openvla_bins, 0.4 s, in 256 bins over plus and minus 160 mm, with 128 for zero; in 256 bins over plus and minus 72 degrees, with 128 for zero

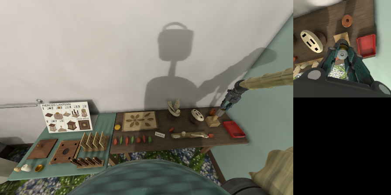R 689 81 863, 0 72 69, 88 33 -34, 26. Camera 919, -1 -73 -69

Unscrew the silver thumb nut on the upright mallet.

129 128 127 128 165 164 91
